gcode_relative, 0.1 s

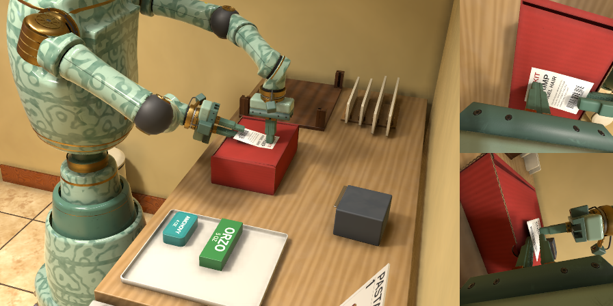R 477 18 102, 96 15 -25, 26 -2 97, 14. L 568 13 97, 1 0 -100, -100 6 -1, 0. Base. Camera 830 -1368 832, -23 84 -49, 96 27 2

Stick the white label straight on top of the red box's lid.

T1 G91 G1 X-10.7 Y-3.1 Z1.1 A-0.2 B-0.1 C0.2 S14.1
